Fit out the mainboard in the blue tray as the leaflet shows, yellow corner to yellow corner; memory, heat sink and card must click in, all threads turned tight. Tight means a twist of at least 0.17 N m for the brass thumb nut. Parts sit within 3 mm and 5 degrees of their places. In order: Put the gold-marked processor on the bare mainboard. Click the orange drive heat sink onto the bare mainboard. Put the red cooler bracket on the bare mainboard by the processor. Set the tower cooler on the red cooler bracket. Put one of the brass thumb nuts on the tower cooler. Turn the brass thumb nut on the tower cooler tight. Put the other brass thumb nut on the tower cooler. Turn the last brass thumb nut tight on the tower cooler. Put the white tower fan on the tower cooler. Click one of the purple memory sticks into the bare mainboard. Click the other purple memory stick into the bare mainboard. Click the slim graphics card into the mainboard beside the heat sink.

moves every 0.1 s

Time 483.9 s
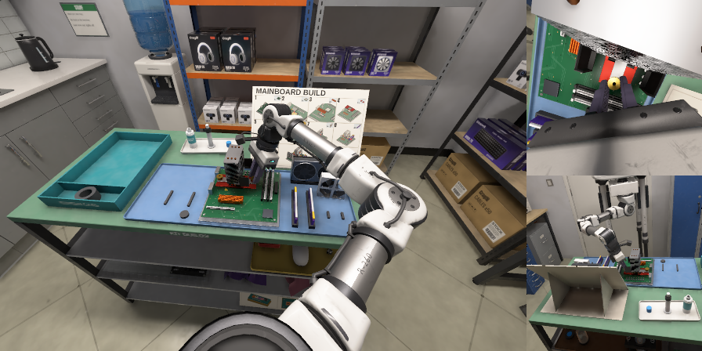C543 R488623379470594488457498590021e558579311 E489543

R498501499495507501500
R498501500498513501500
R499501500499517500500
R499501500500520500500
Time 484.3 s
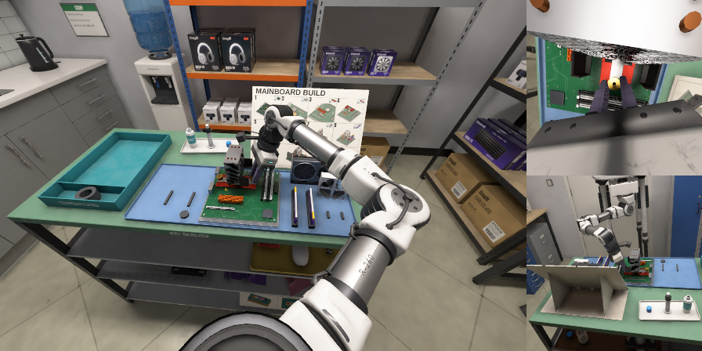C543 R488623379467594490473500596020e558579310 E489543

R499501500500523500500e510502490
R498501500500524500500
R498501501500524500500
R499501501500523501500
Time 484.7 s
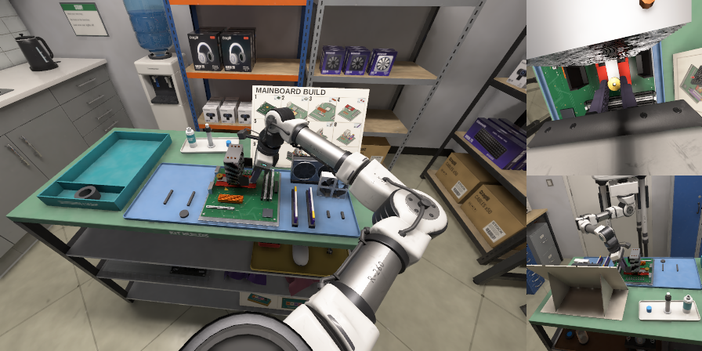C543 R488623379467594504511500599021e562578306 E489543

R499501501500515501500
hold
R500501500
hold
R500501500500501500500
R500501500500506500500
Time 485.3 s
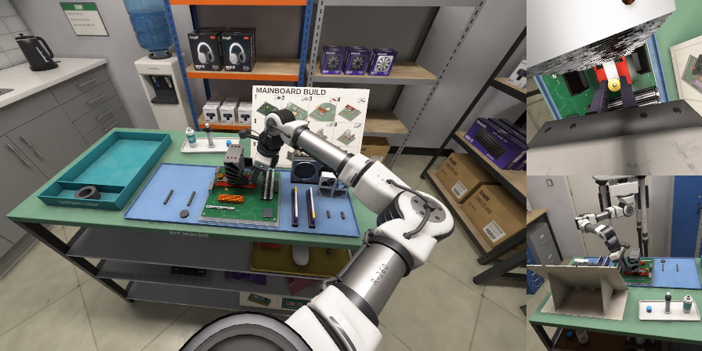C543 R488623379466594507520500598021e564577304 E489543

R500501500500511500500
R501501500500512500500
R500501500500510500500
R500501500500506500500
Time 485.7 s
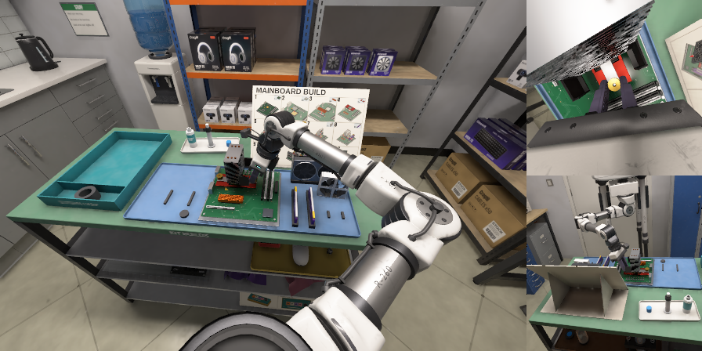C543 R488623379467594512535500594020e565576302 E489543

hold
hold
R500501500499506499500
R500501500499511499500
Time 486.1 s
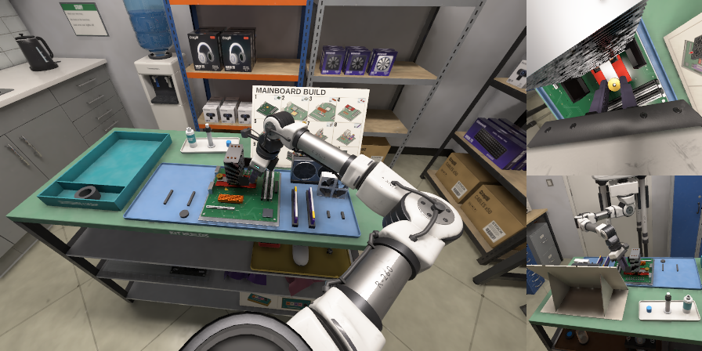C543 R488623379468594513539500592020e565575302 E489543

R500501500500512500500
R500501500500510500500
R500501500500506500500
hold
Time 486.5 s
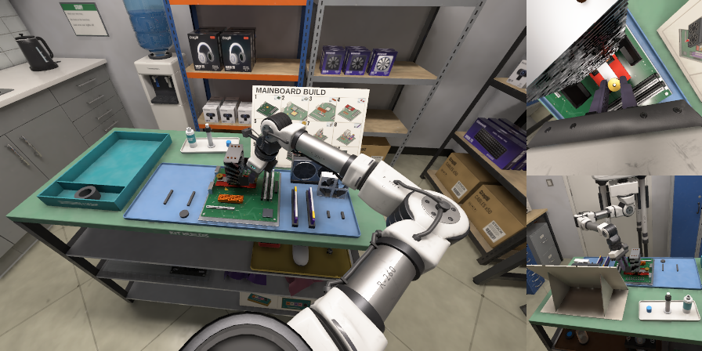C543 R488623379471594518551500586020e566574301 E489543

hold
R500501500500501500510
R500501500500501500508
hold
hold
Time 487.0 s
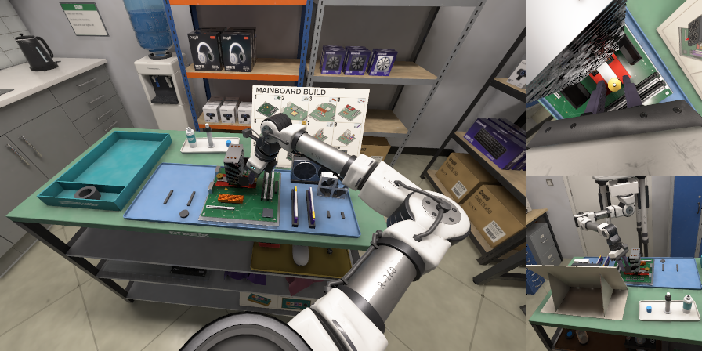C543 R488623379471594518552500585030e566574301 E489543

hold
hold
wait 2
R500488500500501500500
R503475501501504499500
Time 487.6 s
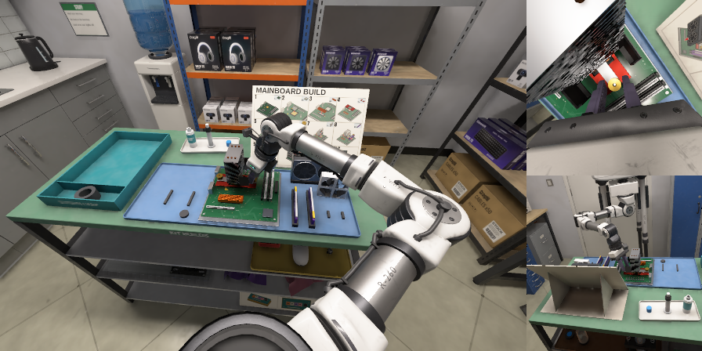C543 R488621379471594518553500585028e566573301 E489543

R513466501504511494500
R526465500508518490540
R540470500514523488540e511467474
R551478499518527488540
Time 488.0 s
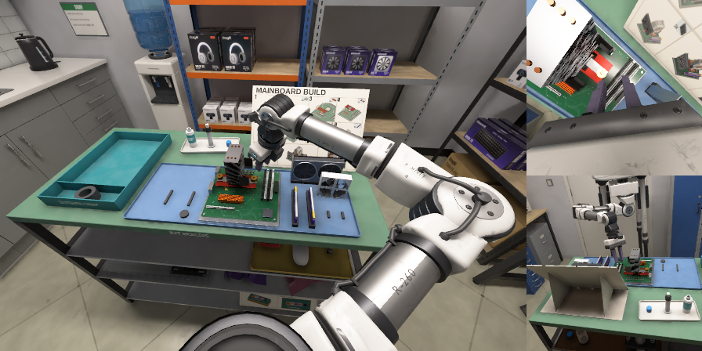C543 R496608380485594531567487573028e568560294 E489543

R558485497515530493540
R563491495509532501540
R565494493502533507540
R563496491495532511540
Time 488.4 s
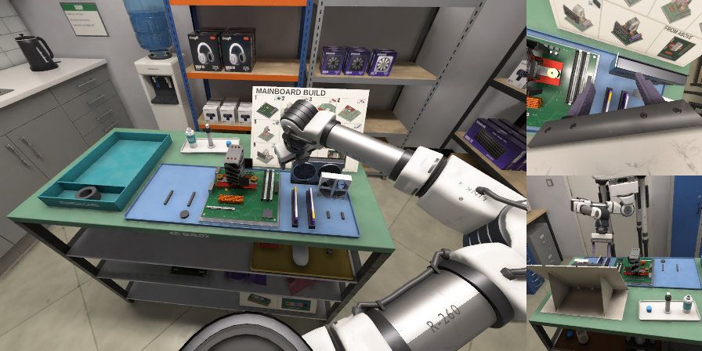C543 R522603378510587548591472532071e575556278 E489543

R555497489484527514531
R547499488476523515500
R541502488475519513500
R536506489477516509500
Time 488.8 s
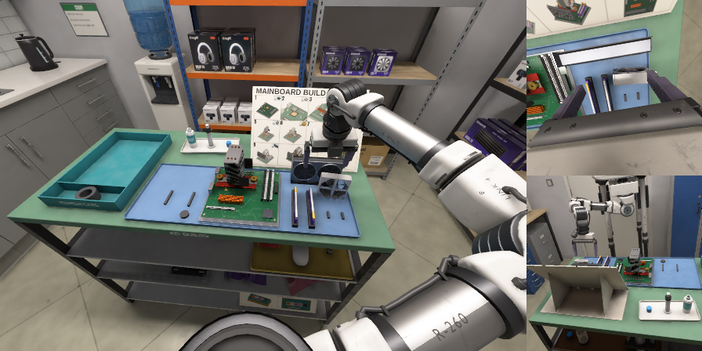C543 R547602372504599517600497494109e575556278 E489543

R525511493484511505500
R513515497492507502500
R505511499497504500500
hold
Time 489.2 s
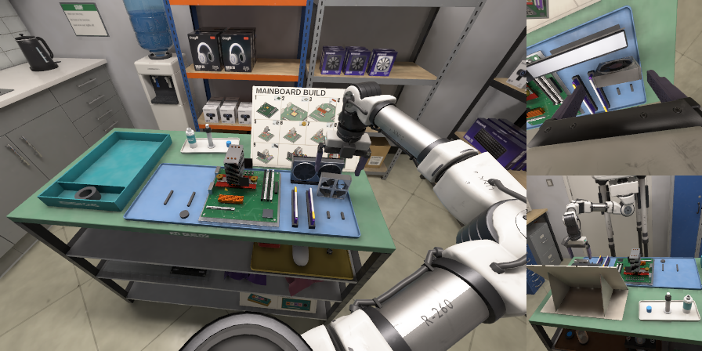C543 R554607370500600501598500482109e574557282 E489543

R500500500
R500500500
R501501500
R502506499499499500500
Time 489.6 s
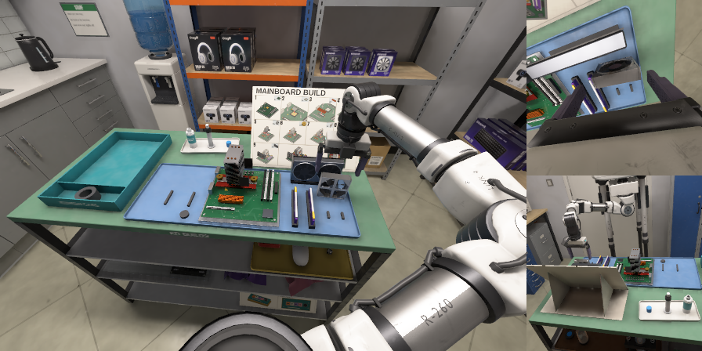C543 R554608370501600500598500482109e574557282 E489543

R504513498
R503516499
R501517500
R500517500
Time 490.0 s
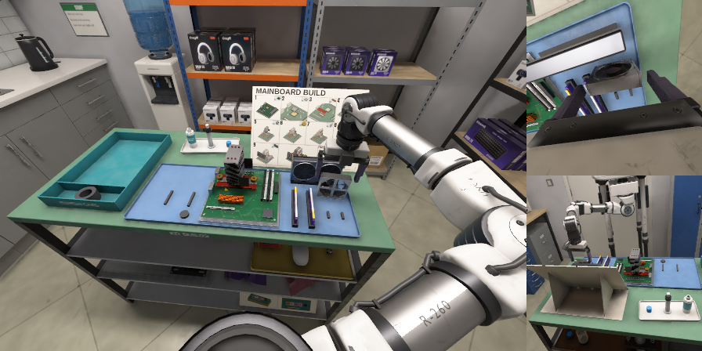C543 R555615370500600500598500483109e575560281 E489543

R500516500
R500510500
R500505500
hold
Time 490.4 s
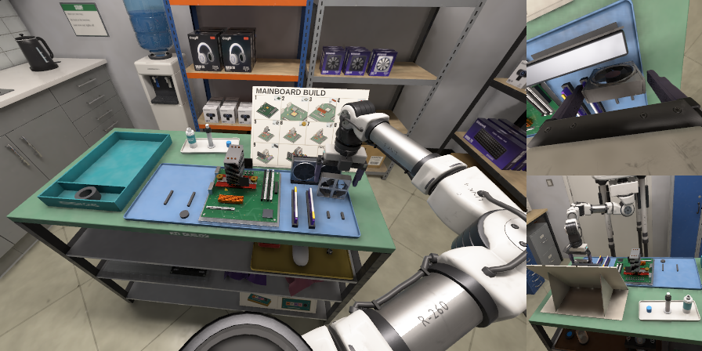C543 R555618370500600500598500483109e575562281 E489543

R500501500
R500500500500500500474
hold
hold
hold
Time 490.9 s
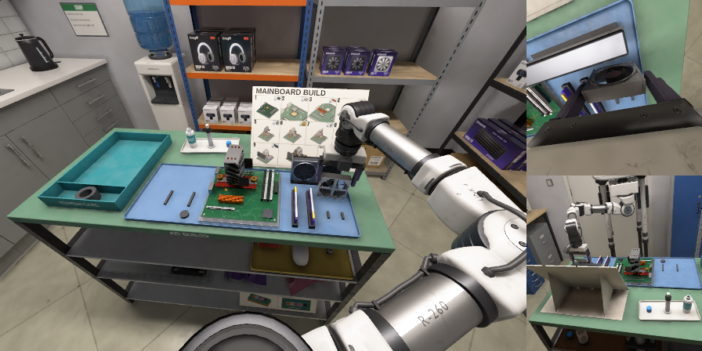C543 R555619370500600500599500483093e575562281 E489543

hold
hold
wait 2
R500488500500502500500
R499474500500504500500
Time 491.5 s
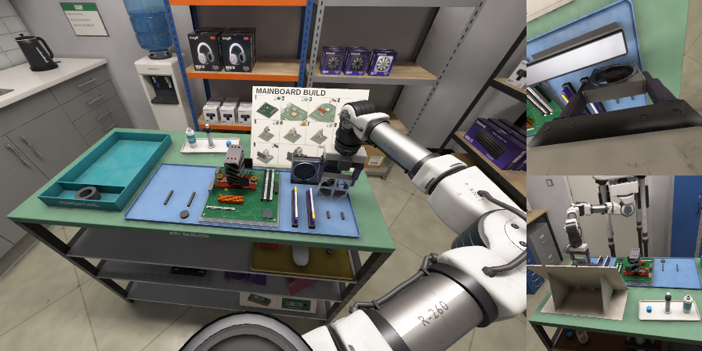C543 R555617370500600500598499482091e575561281 E489543

R496458500500510500500
R491447501500517500500
R481444502500523500500
R471447504500527500500e484471512
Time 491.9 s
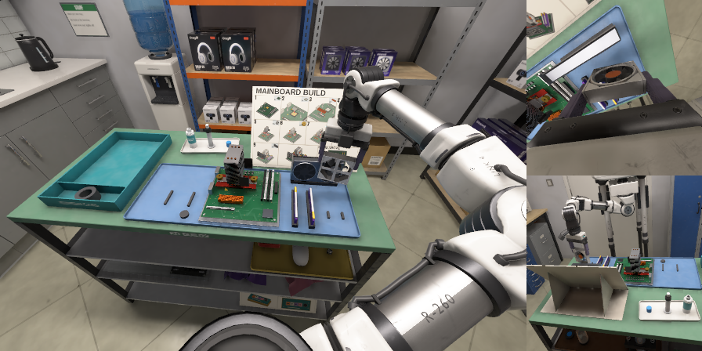C543 R551596371500600500591500459091e571550283 E489543

R459456505499530500500
R450467507499531500500
R442480508500532500500
R438491508500534500500e480493525
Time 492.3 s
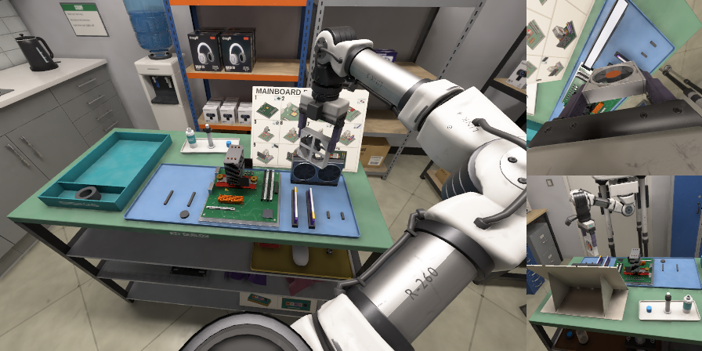C543 R531581373500600499563499423091e563539290 E489543

R436500508500534500500e480500528
R436505508500533500500e478503530
R436505508500531500500e475504531
R438506508500528501500e472501530
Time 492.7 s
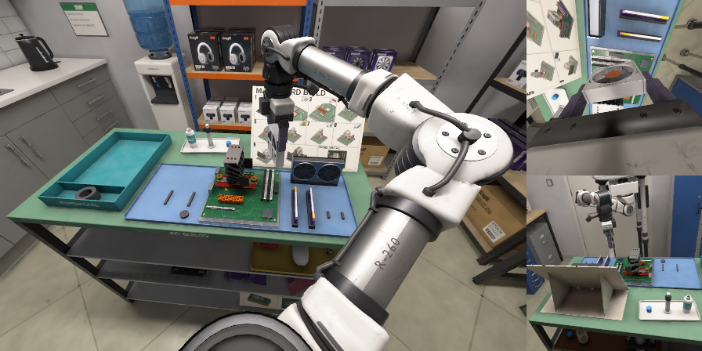C543 R506582376501600499525499403091e553540303 E489543

R447511507500522500500e474499524
R459515505501516500500
R475519503501511501500
R489519501500506501500
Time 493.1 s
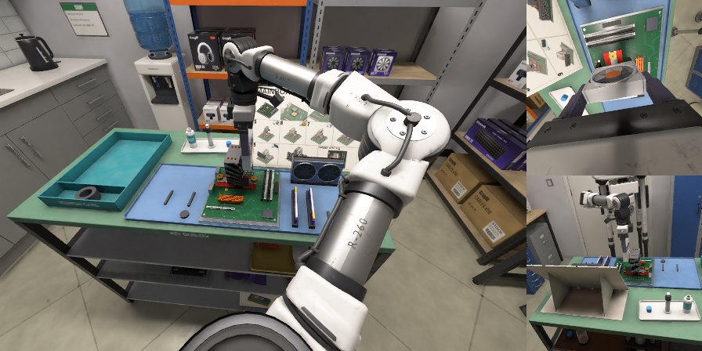C543 R485587379501600500495500400091e544540311 E489543

R498512500
R500503501
hold
hold
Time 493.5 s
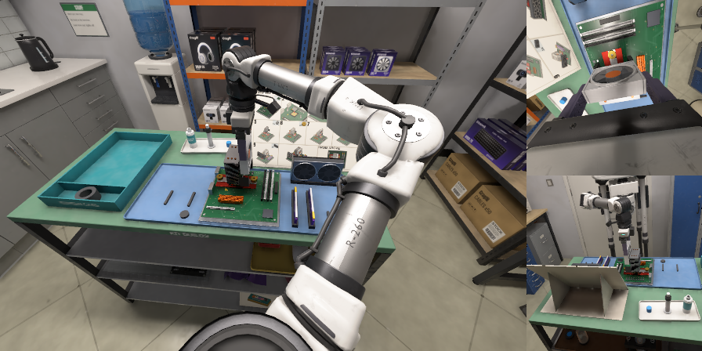C543 R484592379500600499492499400091e544542312 E489543

R499503500501501499500
R497507501501502499500
R497507501
R499506500
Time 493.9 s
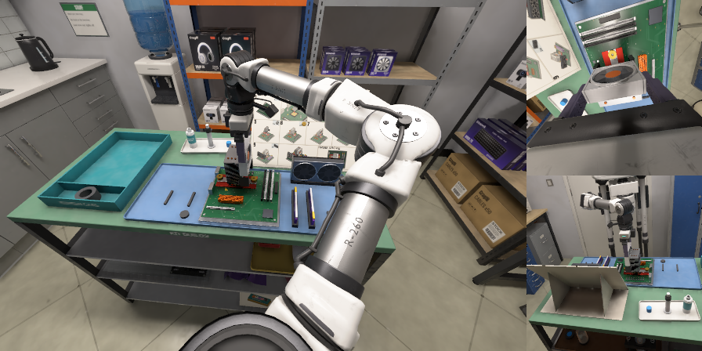C543 R483594380501600500490500401091e544542313 E489543

R500507500
R500510500
R500514500
R501515500
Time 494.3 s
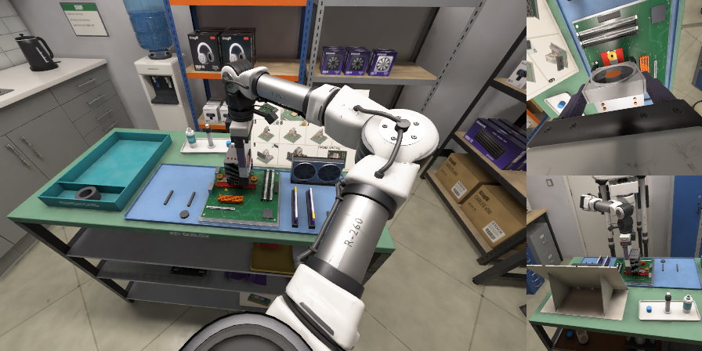C543 R483599380501600500490500401091e545544313 E489543

R501513500
R500510500
R500507500
R500505500
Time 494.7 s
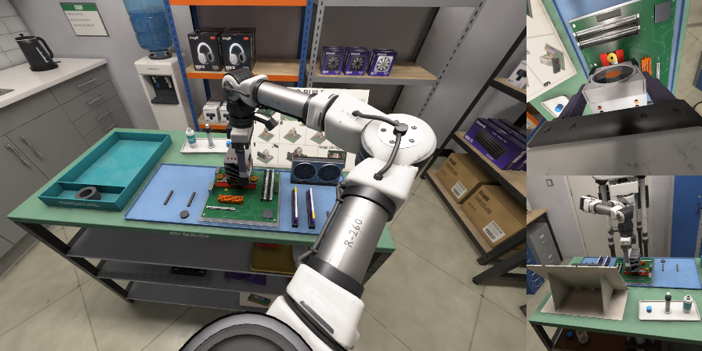C543 R483603380501600500490500401091e545546314 E489543

hold
hold
R500500500
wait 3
R500500500500500500512
hold
hold
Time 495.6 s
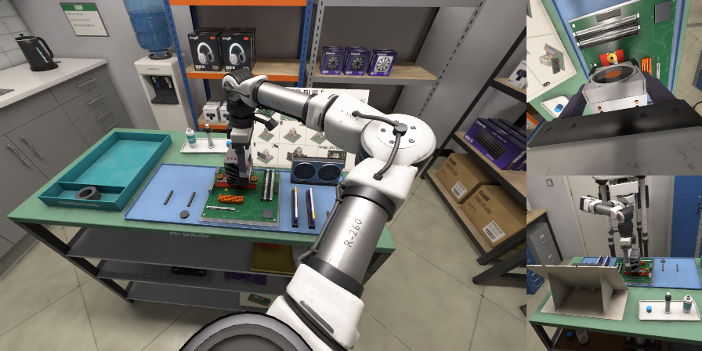C543 R483603380501600500490500401093e545546314 E489543

hold
hold
hold
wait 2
R500489500
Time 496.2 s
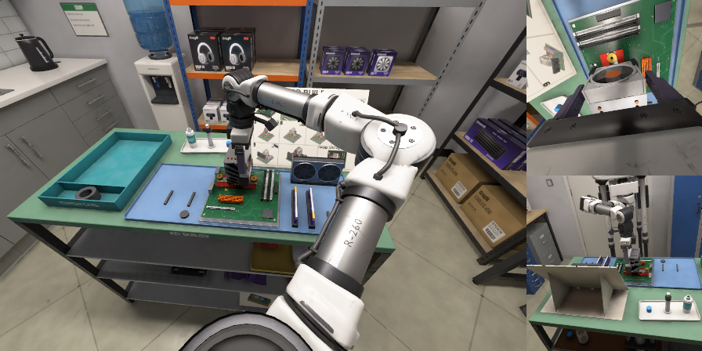C543 R483603380501600500490500401103e545546314 E489543

R501478499
R503473498502496500500e503496495
R508476496506492499500e512503492
R519488492512485498500e527505479
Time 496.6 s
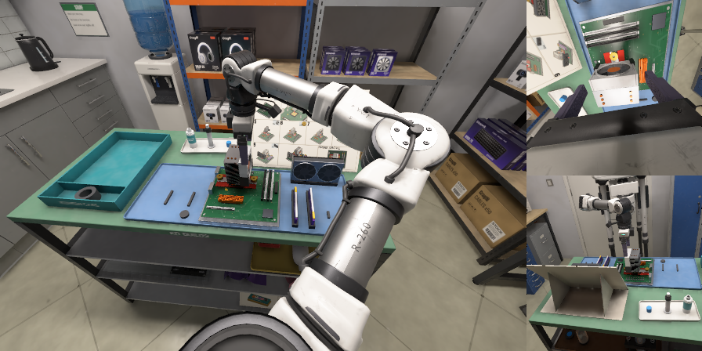C543 R485593378501600507499507400103e547544311 E489543

R529501487517478497460
R535510482519470494460
R538514480518464489460
R540517478513460485500
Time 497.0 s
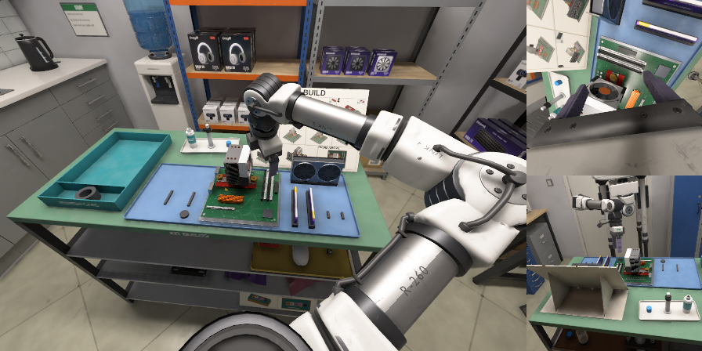C543 R501597371503594534546529416091e565548293 E489543

R541518476508458482460
R541522476505457480460
R540527476503458480460
R533533480504463483462
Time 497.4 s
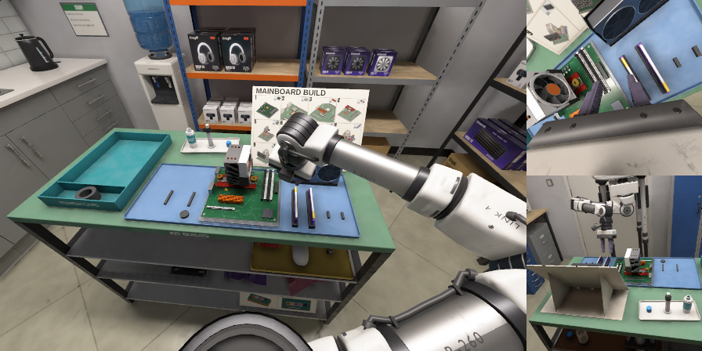C543 R518607360504590543592513463038e577556272 E489543

R524536485505470487500
R514531492505479490500
R506523497503488494500
R501513499501494497500
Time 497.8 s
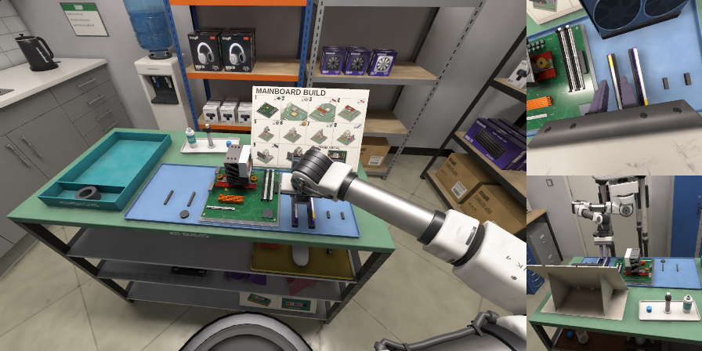C543 R523619357502587550599503489021e582565260 E489543

hold
hold
hold
R500504501
R500509501500501501500
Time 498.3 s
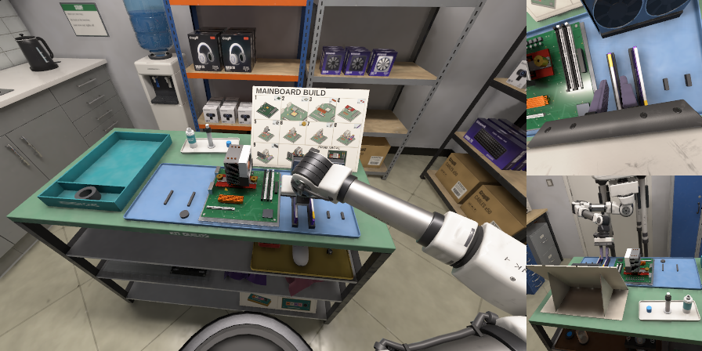C543 R523620357502587550600502491021e582566260 E489543

R500513500
R500514500
R500513500
R500513500
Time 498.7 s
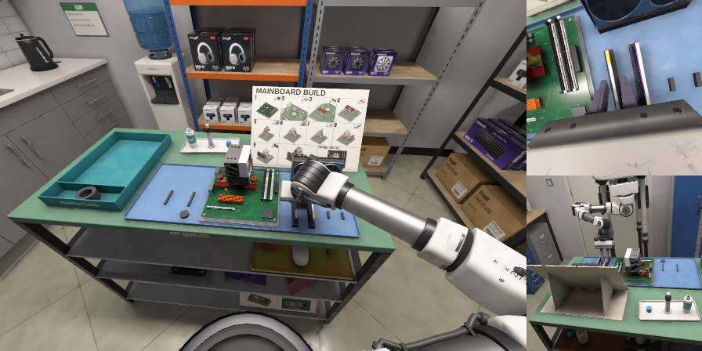C543 R523626357502587550599503490021e582569260 E489543

R500509500
R500505500
hold
hold
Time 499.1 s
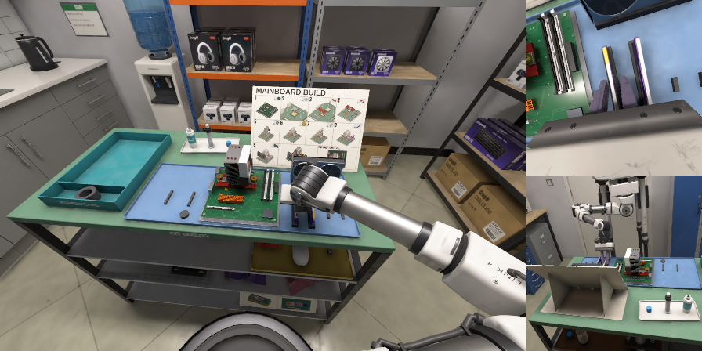C543 R523629357502587550599503490021e582571260 E489543

R500500500500500500478
hold
hold
hold
R500500500
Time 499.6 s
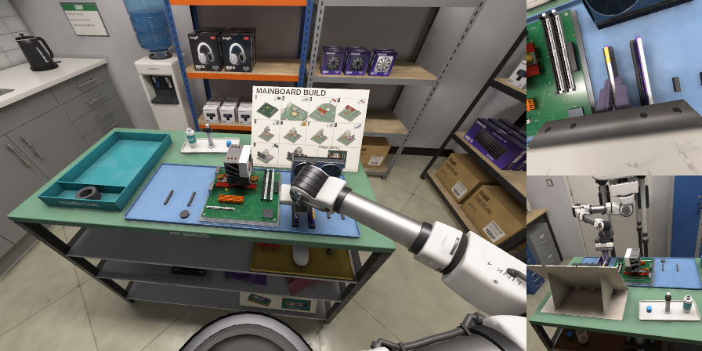C543 R523629357502587550599504491006e582571261 E489543

hold
hold
hold
R501490500
R500481501
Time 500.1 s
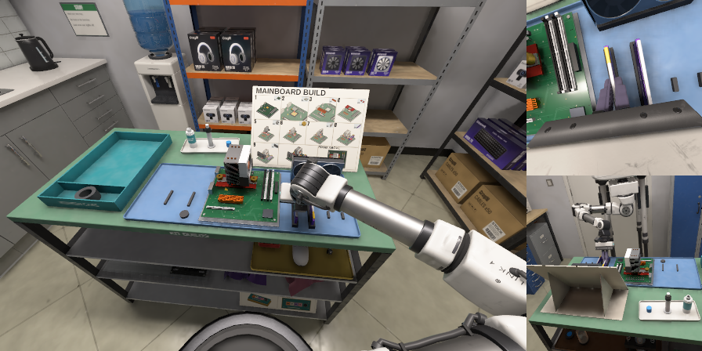C543 R523626357502587550599503491006e582570260 E489543

R496478505
R489480511
R479485522
R471489530
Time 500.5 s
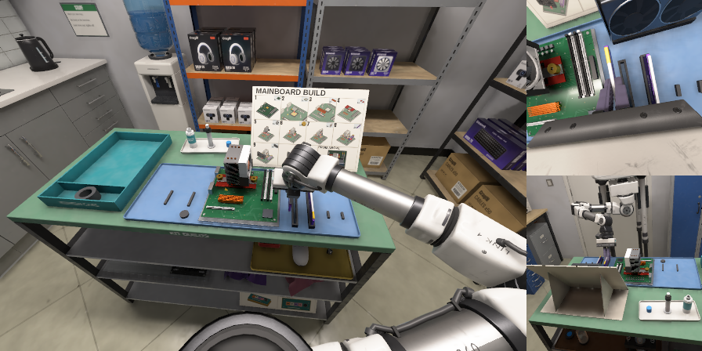C543 R516618364502587550599503490006e580565268 E489543

R468491534
R468492533501500499500
R473496528
R480501521
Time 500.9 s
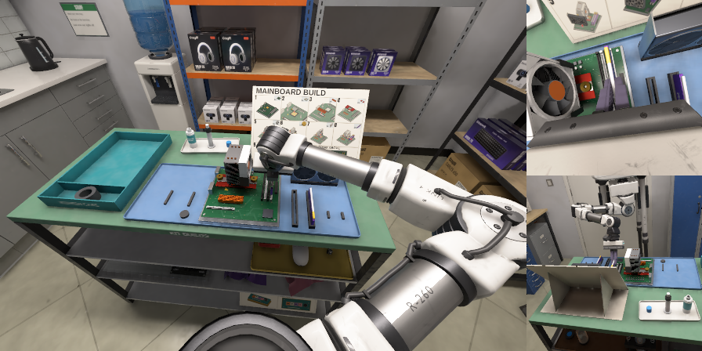C543 R505616376503587550599502490006e572562288 E489543

R488508512
R495512505
R499508502
hold
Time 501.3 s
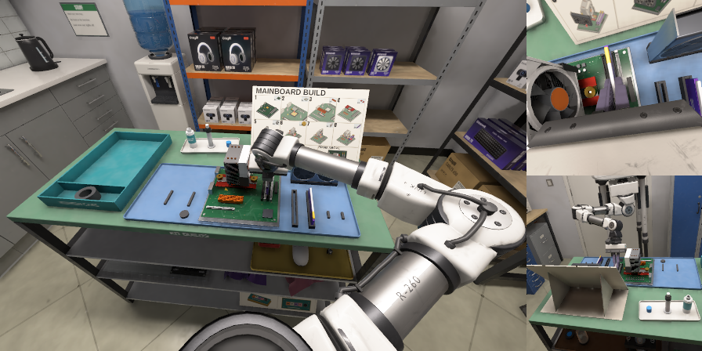C543 R502620380503586550599502490006e570564292 E489543

hold
R497503500
R494506500
R495507500
R498505500
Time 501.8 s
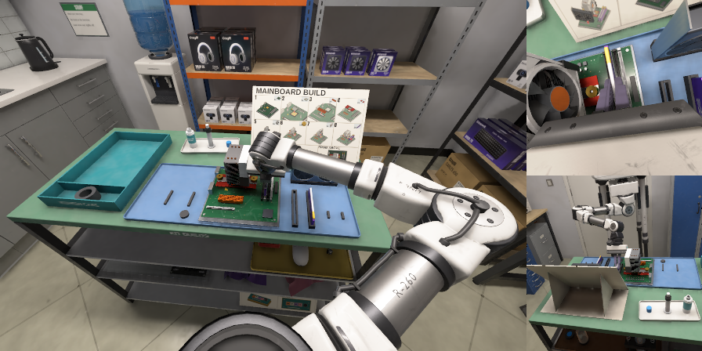C543 R500622380503586550599502490006e570565294 E489543

R500504499
R500505500
hold
hold
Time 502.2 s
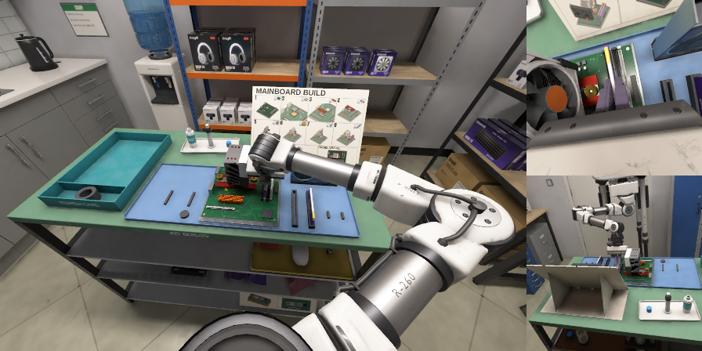C543 R500623380503586550600502490006e570566294 E489543

hold
R501505500
R501508500
R501510500
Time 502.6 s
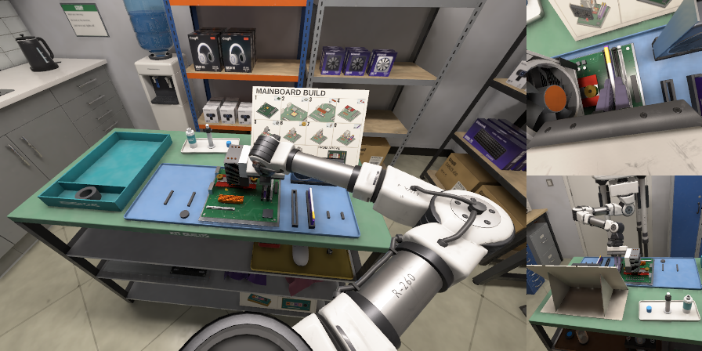C543 R500623380503586551600503490006e570566294 E489543

R501512500
R501514500499500500500
R501515500
hold
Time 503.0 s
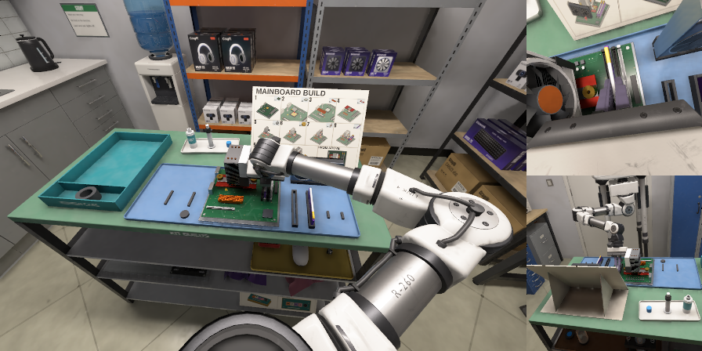C543 R500625380503585552600503490006e570567294 E489543

hold
R500507500
R500504500
R500500500
R500497500
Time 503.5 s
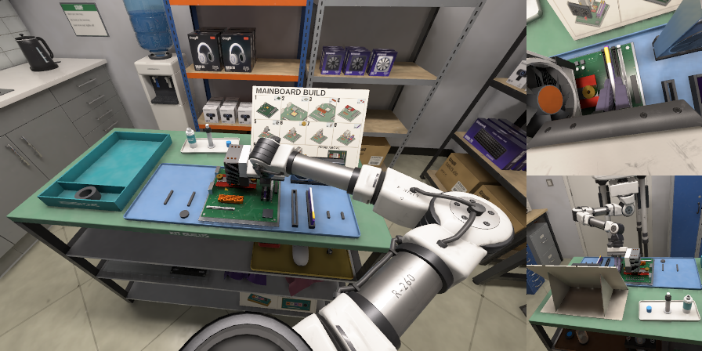C543 R500624380503586552600503490006e570567294 E489543

hold
hold
hold
R500500500500500500500
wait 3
R500500500500500500510
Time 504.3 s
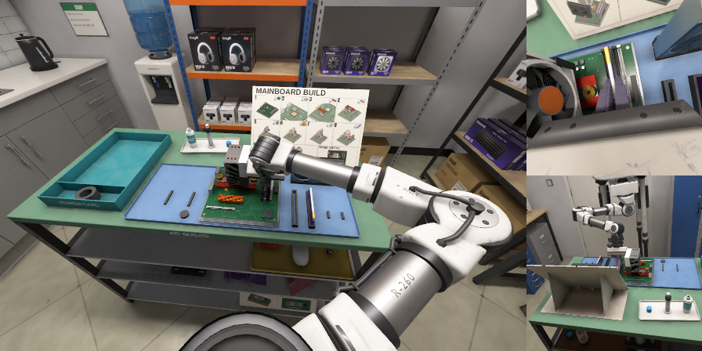C543 R500624380503586550600502490006e570567294 E489543

R500500500500500500506
hold
hold
hold
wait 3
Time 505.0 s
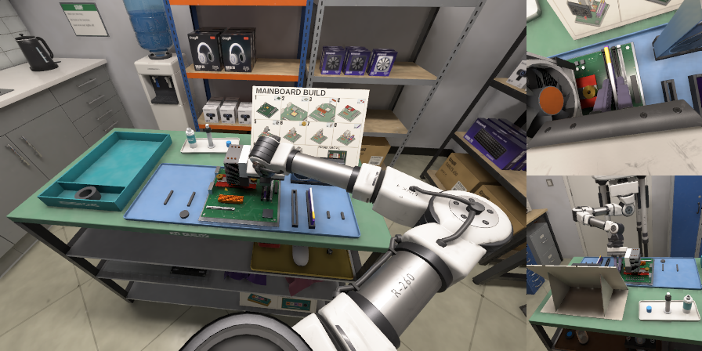C543 R500624380503586550600502490012e570567294 E489543

R500489500
R501478499
R506474496497500500500
R513478491494500501500
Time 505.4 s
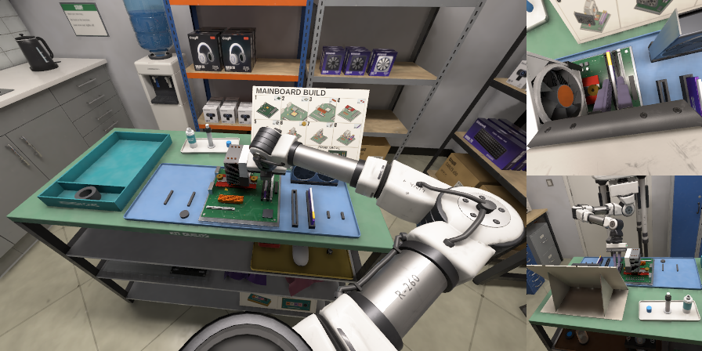C543 R501617379503587549599502490012e570563293 E489543

R527488482492500500500
R541497473489500500510
R550503467485499500500
R552505465481499501500
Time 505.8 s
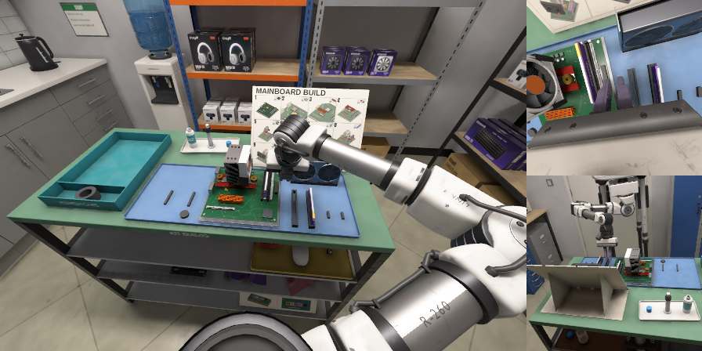C543 R517614369502594534600501490017e576561280 E489543

R548507466477499503500
R540509469476499505500
R526513479482499504500
R514516488489500503500
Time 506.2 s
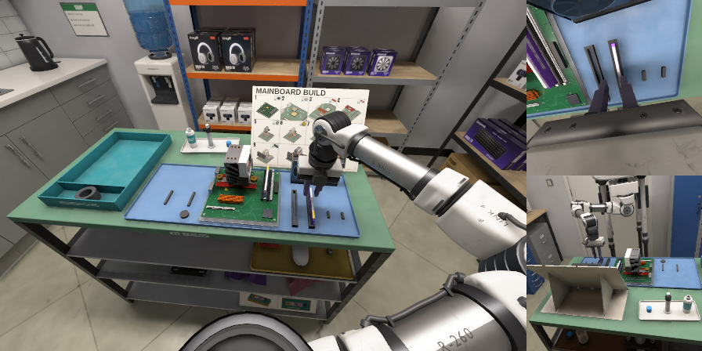C543 R534618356497600505600504491022e578562273 E489543

R505511495494500501500
R502504499
hold
hold
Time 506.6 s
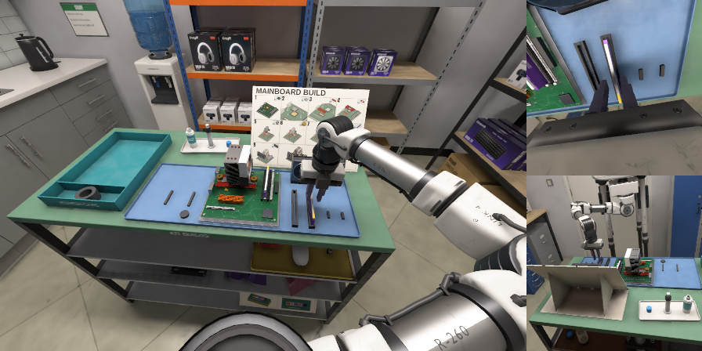C543 R535621355496600500599504491022e579563273 E489543

R500504500
R499508500
R499512500
R500514500
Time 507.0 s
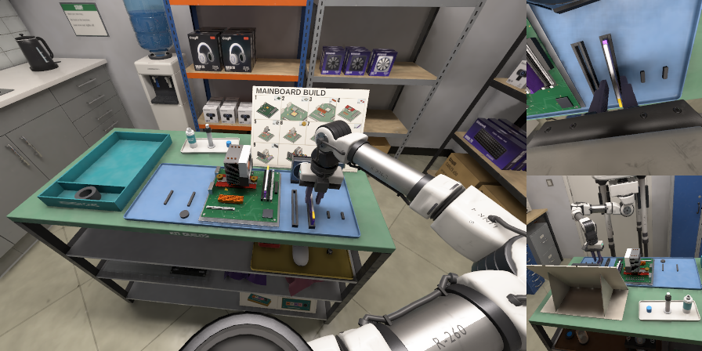C543 R535625355496600500599504491022e579564274 E489543

R500514500
R500513500
R500509500
R500505500
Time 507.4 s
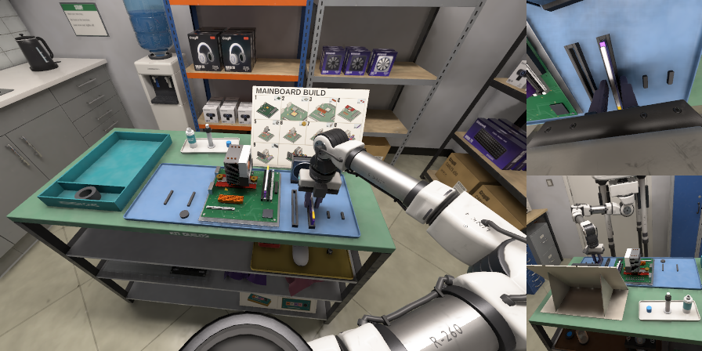C543 R535629355496600500599504491022e579567274 E489543

hold
hold
R501500500499500500478
hold
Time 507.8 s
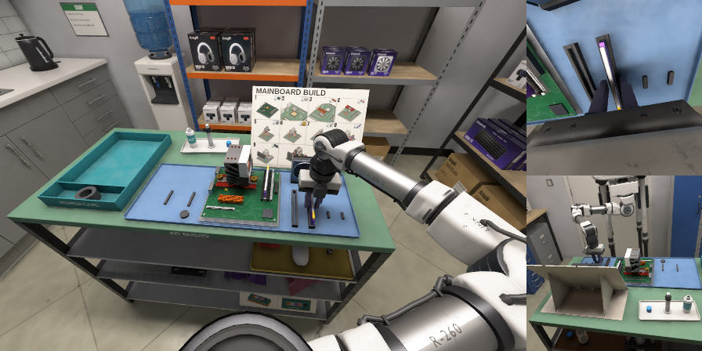C543 R535630355496600499599504491022e579567274 E489543

R500500500500500500500
hold
hold
hold
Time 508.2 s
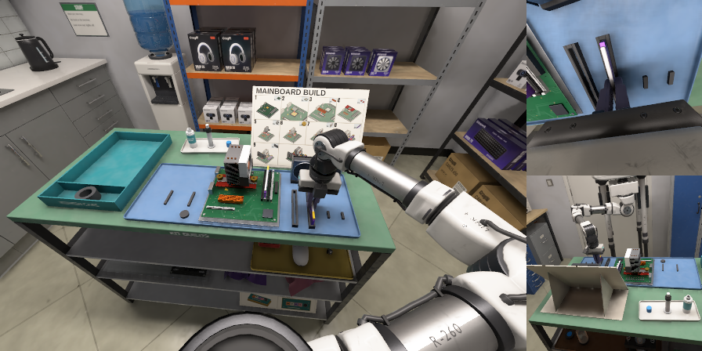C543 R535630355496600499599504491006e579567274 E489543

hold
hold
R500488500500498500500
R498476500500493500500
R490469500501477500500
